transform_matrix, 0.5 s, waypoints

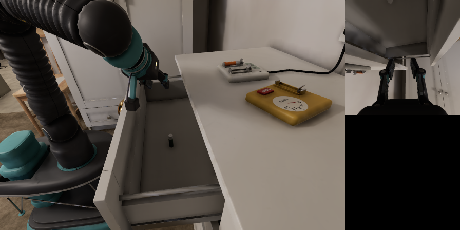R 486 -136 213, 27 66 -70, -94 33 -6, 40. Camera 502 -587 409, 4 82 -57, 99 -9 -6
matrix: -0.195 -0.943 0.271 0.486 -0.677 0.329 0.658 -0.136 -0.710 -0.055 -0.702 0.213; gripper: 0.040

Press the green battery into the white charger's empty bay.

matrix: -0.174 -0.976 0.132 0.496 -0.779 0.218 0.588 -0.197 -0.603 -0.001 -0.798 0.116
